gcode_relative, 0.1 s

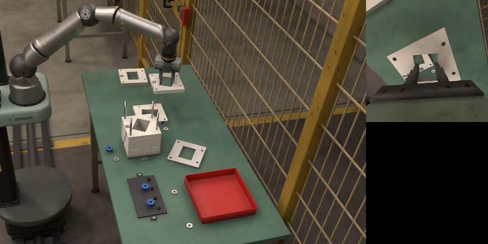R 644 -206 176, 0 0 -100, 92 -40 0, 40. Base. Camera 105 -1836 1281, 29 74 -61, 95 -29 10

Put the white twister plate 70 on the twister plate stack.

G91 G1 X-11.5 Y-15.8 Z13.3 A0.0 B0.0 C0.0 S50.9
